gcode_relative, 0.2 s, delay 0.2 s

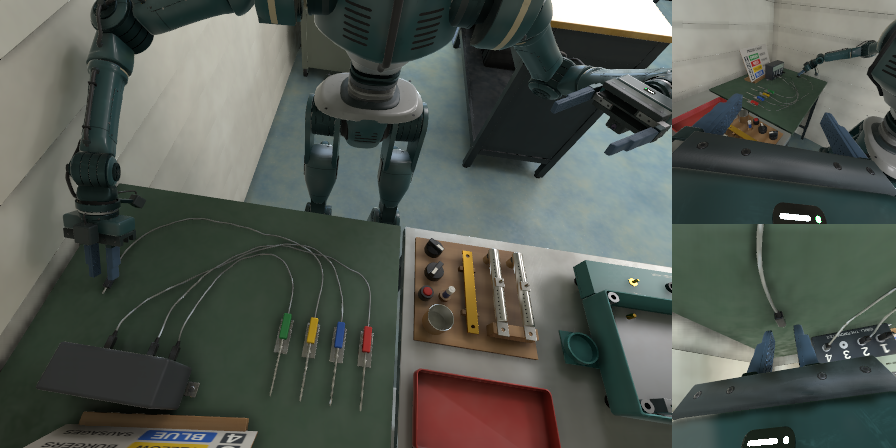R 517 -538 38, 65 -7 -75, 10 99 -1, 28. L 304 332 319, 40 -90 -18, -92 -38 -12, 110. Base. Camera 747 -89 675, -52 2 -86, -5 100 6

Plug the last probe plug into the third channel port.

T1 G91 G1 X1.1 Y0.0 Z-4.6
